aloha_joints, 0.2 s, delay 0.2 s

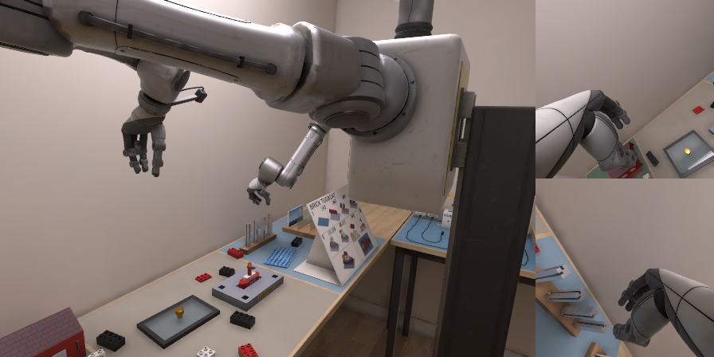R joints 76 58 -122 97 23 -63 88, 677 -424 992, -1 -60 -80, 100 -2 0, 32, tips 15 27 134, 26 75 135, 6 75 136, -11 43 72. L joints 75 81 -64 123 -111 68 -121, 543 240 1249, 0 0 -100, -100 10 0, 47, tips 13 -19 134, 26 -82 136, 7 -83 136, -11 -43 71. Torso joints 920. Base. Camera -82 701 1387, 54 -82 -21, -83 -55 2
[1.311, 1.414, -1.117, 2.143, -1.933, 1.191, -2.106, 0.46, 0.013, -0.019, 0.134, 0.026, -0.082, 0.136, 0.007, -0.083, 0.136, -0.011, -0.043, 0.071, 1.321, 1.007, -2.128, 1.692, 0.395, -1.101, 1.531, 0.30, 0.015, 0.027, 0.134, 0.026, 0.075, 0.135, 0.006, 0.075, 0.136, -0.011, 0.043, 0.072, 0.920, 0.000, 0.000, 0.000]

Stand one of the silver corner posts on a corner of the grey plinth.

[1.310, 1.415, -1.117, 2.145, -1.933, 1.191, -2.105, 0.46, 0.013, -0.019, 0.134, 0.026, -0.082, 0.136, 0.007, -0.084, 0.136, -0.011, -0.043, 0.071, 1.246, 0.958, -2.114, 1.609, 0.351, -1.079, 1.563, 0.30, 0.015, 0.027, 0.134, 0.026, 0.075, 0.135, 0.006, 0.075, 0.136, -0.011, 0.043, 0.072, 0.920, 0.000, 0.000, 0.000]
